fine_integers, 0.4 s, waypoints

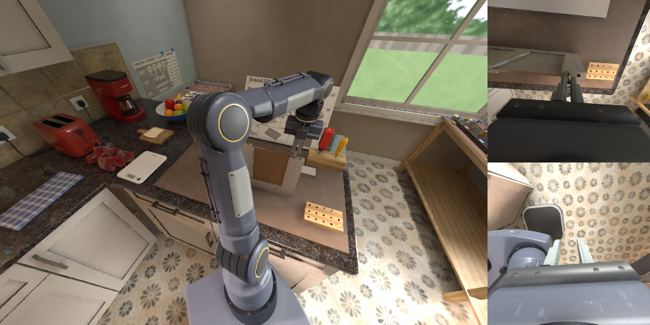R 201 -331 1125, -1 0 -100, 0 -100 0, 32. L 374 409 1206, 1 0 -100, 70 -72 1, 6. Base. Head 65 45. Camera 5 74 1594, 30 64 -70, 91 -42 0
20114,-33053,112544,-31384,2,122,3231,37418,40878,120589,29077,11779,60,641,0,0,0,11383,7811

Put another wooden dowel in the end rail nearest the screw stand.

20075,-33072,112546,-31375,2,116,3231,37329,40942,118793,29206,11829,265,2141,3,0,5,11361,7811
